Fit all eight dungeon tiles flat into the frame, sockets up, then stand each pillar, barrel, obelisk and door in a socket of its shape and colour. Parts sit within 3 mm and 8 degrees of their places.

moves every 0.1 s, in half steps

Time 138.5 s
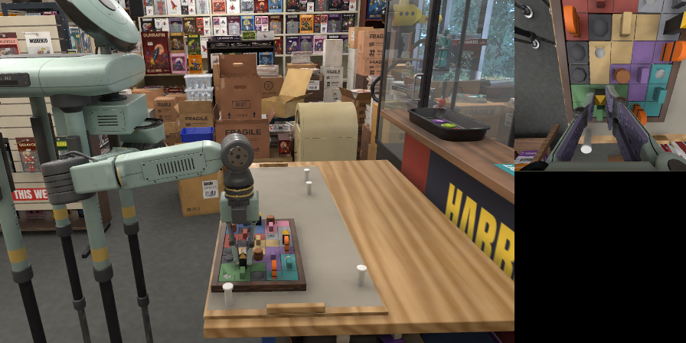C520 R488622442502600499600498500019e398573440

hold
hold
R500492500
R500480500
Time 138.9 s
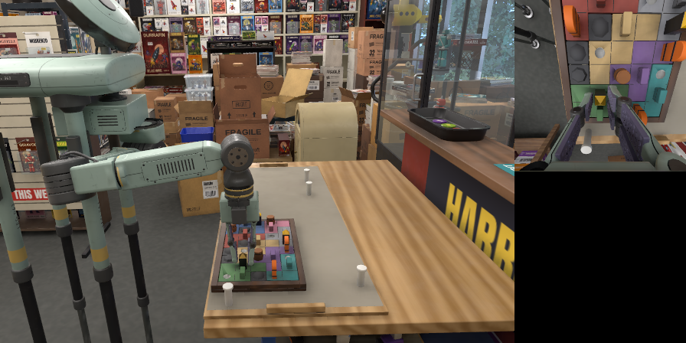C520 R488622442502600499600498500024e398573440

R500468498
R500460498
R495464479500500502510
R485480444
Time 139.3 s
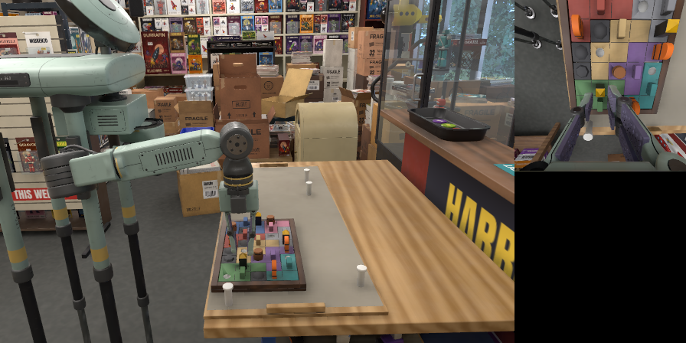C520 R488615441501600499600499500024e398570441

R476498409502500502500
R470510383
R473514391
R480512424
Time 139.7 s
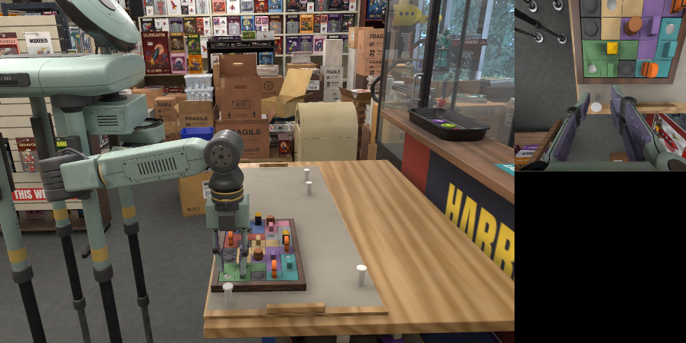C520 R483616420501600501600499500034e396572440

R490508461
R498502486
hold
hold
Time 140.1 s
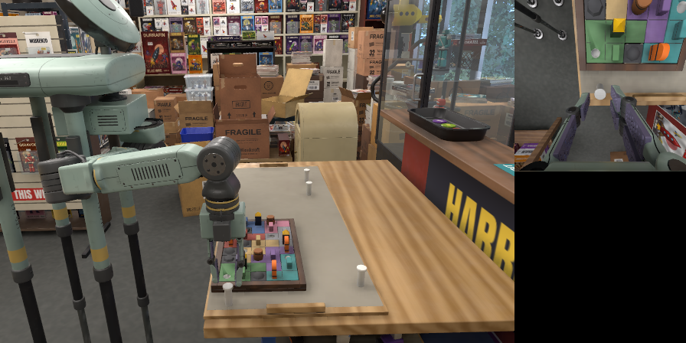C520 R481616415501600501600499500034e396573440

hold
R500510500
R500520500
R500532500
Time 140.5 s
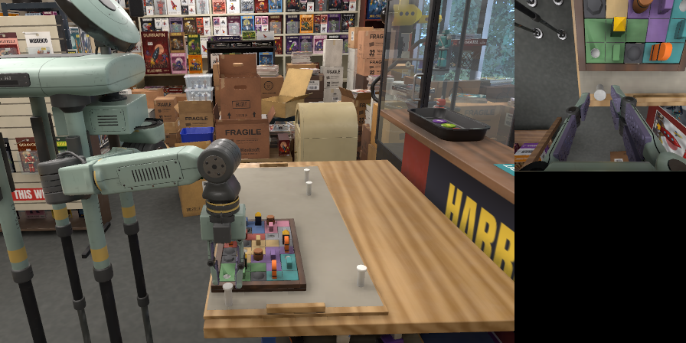C520 R482618415501600500600499500034e396574440

R500534500500500502476
R500524500
R500512500
hold
